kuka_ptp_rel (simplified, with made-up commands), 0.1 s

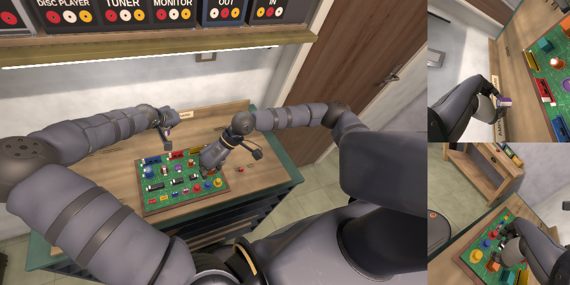R joints 82 22 -92 105 97 -53 -26, 396 72 100, 0 0 -100, -24 97 0, 17, tips 14 25 124, 15 69 125, 7 44 74, -10 40 66, -21 39 60. L joints 115 42 -134 99 91 -19 -19, 616 180 131, 40 16 -90, -37 93 0, 10, tips 15 -29 124, 15 -64 126, 7 -45 63, -10 -43 56, -22 -42 51. Torso joints 718. Camera 78 252 739, 55 -29 -78, -34 -93 11

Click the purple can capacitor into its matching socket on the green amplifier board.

R: PTP_REL {A1 0.08, A2 2.90, A3 -0.17, A4 1.91, A5 -0.83, A6 0.63, A7 1.47}
R: GRIP(16.8)
L: PTP_REL {A1 -0.97, A2 1.86, A3 2.45, A4 3.92, A5 -9.79, A6 -4.44, A7 10.93}
L: GRIP(0.0)
